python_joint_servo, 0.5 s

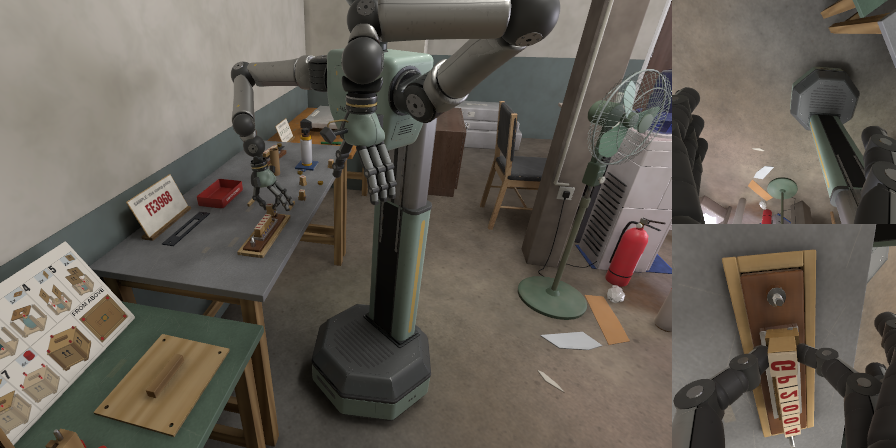R joints 85 66 -118 128 -61 -12 17, 320 -266 87, -9 14 -99, -63 76 17, 16, tips 0 -18 144, 23 78 145, 0 15 146, -23 78 145. L joints 162 55 -144 119 -84 35 -132, 418 361 431, 1 0 -100, 0 -100 0, 126, tips 0 76 145, 23 -74 147, 0 -74 147, -23 -74 147. Torso joints 864. Base. Camera 900 924 757, -52 -69 -50, -80 60 0
right.servo_j([1.492, 1.148, -2.052, 2.240, -1.065, -0.209, 0.304])
right.gripper.move(0.016)
right.move_thumb(0.000, -0.018, 0.144)
right.move_index(0.023, 0.078, 0.145)
right.move_middle(0.000, 0.015, 0.146)
right.move_ring(-0.023, 0.078, 0.145)
left.servo_j([2.823, 0.962, -2.505, 2.085, -1.462, 0.607, -2.301])
left.gripper.move(0.126)
left.move_thumb(0.000, 0.076, 0.145)
left.move_index(0.023, -0.074, 0.147)
left.move_middle(0.000, -0.074, 0.147)
left.move_ring(-0.023, -0.074, 0.147)
torso.move(0.864)
base.move(0.000, 0.000, 0.000)

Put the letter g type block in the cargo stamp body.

right.servo_j([1.460, 1.104, -2.046, 2.204, -1.027, -0.233, 0.317])
right.gripper.move(0.001)
right.move_thumb(0.000, -0.001, 0.137)
right.move_middle(0.000, -0.014, 0.132)
left.servo_j([2.823, 0.962, -2.505, 2.086, -1.462, 0.607, -2.301])
